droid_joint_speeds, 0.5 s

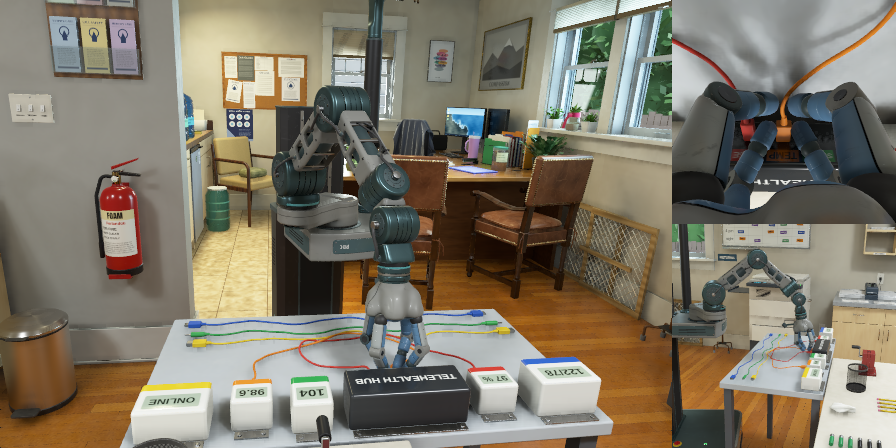R joints 58 -65 44 96 5 29 -27, 617 -106 40, 20 -5 -98, 84 52 14, 25, tips 0 -21 157, 19 0 155, 0 24 158, -24 0 158. Torso joints 576. Base. Camera 1267 -503 509, -89 37 -26, 38 92 3

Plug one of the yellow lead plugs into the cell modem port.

[0.01, -0.02, -0.04, 0.04, 0.00, 0.01, 0.01, 0.78, 0.000, -0.002, -0.001, 0.000, 0.000, 0.000, 0.000, 0.000, 0.000, 0.000, 0.000, 0.000, 0.000, 0.000, 0.000, 0.000]
